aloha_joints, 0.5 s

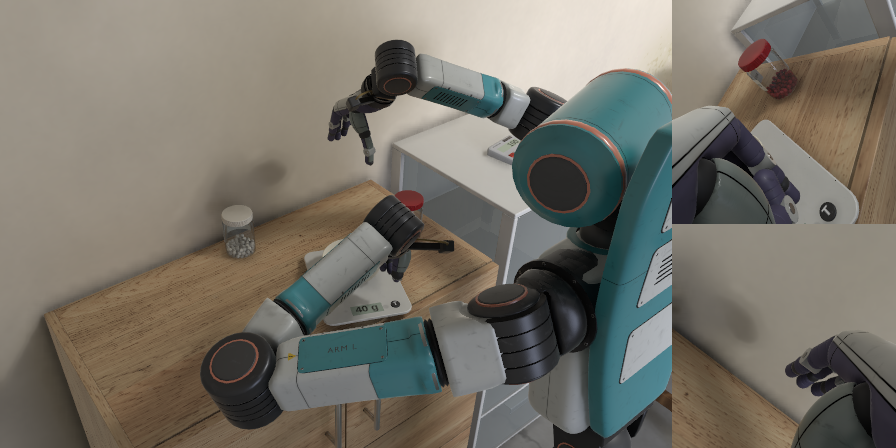R joints 99 17 -66 88 55 -98 61, 625 9 1033, 0 0 -100, 100 0 0, 93, tips 15 -10 122, 21 103 119, 4 105 123, -13 105 119, -28 101 98. L joints 71 55 -61 144 60 -79 44, 397 82 887, 0 0 -100, -77 64 0, 0, tips 22 -45 80, 18 -50 119, 6 -37 88, -8 -32 78, -19 -32 71. Torso joints 286. Camera -285 720 1670, 65 -49 -58, -60 -80 -1
[1.236, 0.955, -1.063, 2.506, 1.047, -1.378, 0.760, 0.00, 0.022, -0.045, 0.080, 0.018, -0.050, 0.119, 0.006, -0.037, 0.088, -0.008, -0.032, 0.078, -0.019, -0.032, 0.071, 1.722, 0.300, -1.159, 1.541, 0.958, -1.717, 1.067, 1.00, 0.015, -0.010, 0.122, 0.021, 0.103, 0.119, 0.004, 0.105, 0.123, -0.013, 0.105, 0.119, -0.028, 0.101, 0.098, 0.286]

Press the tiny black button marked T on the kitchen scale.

[1.379, 1.131, -0.860, 2.445, 1.397, -1.433, 0.653, 0.00, 0.021, -0.045, 0.079, 0.017, -0.050, 0.119, 0.007, -0.036, 0.088, -0.008, -0.031, 0.078, -0.019, -0.033, 0.071, 1.722, 0.299, -1.159, 1.541, 0.957, -1.719, 1.070, 1.00, 0.015, -0.010, 0.122, 0.021, 0.103, 0.119, 0.004, 0.105, 0.123, -0.013, 0.105, 0.119, -0.028, 0.101, 0.098, 0.286]
